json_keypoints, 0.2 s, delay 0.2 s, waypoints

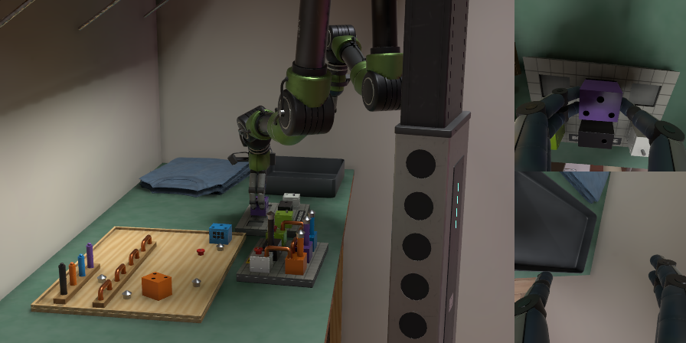R 320 -512 1094, 48 -57 -67, 43 -51 74, 126, tips 0 -75 146, 12 74 147, -12 74 147. L 365 -131 880, 0 1 -100, 25 -97 -1, 45, tips 0 31 145, 12 -31 146, -12 -31 146. Base. Camera -454 1718 1481, 39 -88 -25, -91 -41 0
{"right": {"points": [262.2, -444.3, 1174.7, 288.4, -474.7, 1040.1, 351.2, -549.8, 1148.6], "thumb": [0.0, -74.9, 145.6], "index": [11.5, 73.7, 146.7], "middle": [-11.5, 73.7, 146.7]}, "left": {"points": [365.3, -132.8, 999.6, 373.2, -162.5, 879.2, 356.7, -100.0, 880.0], "thumb": [0.0, 30.6, 144.8], "index": [11.5, -31.1, 146.4], "middle": [-11.5, -31.1, 146.4]}, "base": [0.0, 0.0, 0.000]}

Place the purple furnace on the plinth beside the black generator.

{"right": {"points": [261.8, -443.3, 1174.4, 288.2, -474.7, 1040.1, 351.2, -548.6, 1149.2], "thumb": [0.0, -74.8, 145.6], "index": [11.5, 73.6, 146.7], "middle": [-11.5, 73.6, 146.7]}, "left": {"points": [365.0, -133.1, 989.9, 370.7, -156.1, 869.6, 358.6, -107.5, 870.2], "thumb": [0.0, 16.0, 141.0], "index": [11.5, -18.2, 143.4], "middle": [-11.5, -18.1, 143.5]}, "base": [0.7, -0.2, 0.000]}
